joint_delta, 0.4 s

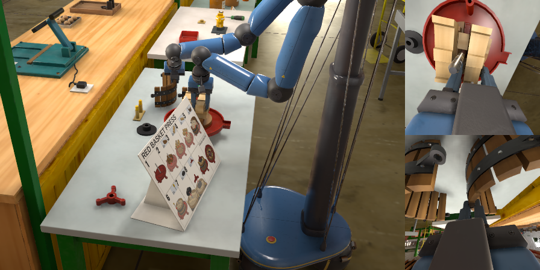R joints -11 31 51 -33 -84 -84, 616 -236 865, 9 -54 -84, 99 17 0, 13. L joints -14 4 105 8 -107 -73, 443 92 918, 0 -14 -99, -100 -1 0, 45. Torso joints 765. Base. Camera 225 1673 1761, 11 -84 -53, -99 -15 3

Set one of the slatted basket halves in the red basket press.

R495476583504466506487 L500507535502459506500 B500500500
